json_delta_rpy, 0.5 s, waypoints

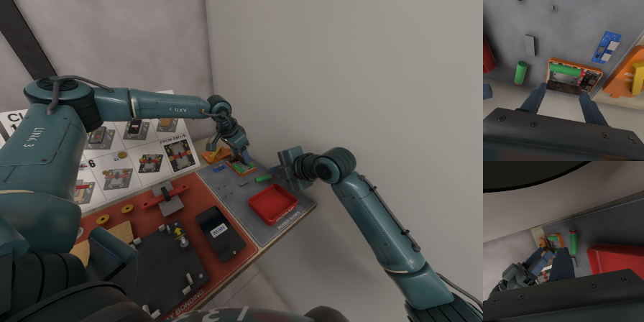R 519 116 69, 44 65 -61, -34 -51 -79, 0. L 561 252 60, 34 -18 -92, 47 88 0, 64. Base. Head 25 36. Camera 109 38 395, 74 35 -58, 43 -90 0

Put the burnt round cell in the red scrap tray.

{"right": {"position": {"x": -66.6, "y": -110.9, "z": 1.3}, "rotation": {"roll": 5.8, "pitch": -3.4, "yaw": 3.0}, "grip": 0.36}, "left": {"position": {"x": -66.5, "y": -29.0, "z": 16.7}, "rotation": {"roll": 2.5, "pitch": 4.5, "yaw": -20.7}, "grip": 0.47}, "base": {"forward": -0.1, "left": -0.1, "turn_left": 0.0}, "head": {"pan": -0.1, "tilt": -0.1}}
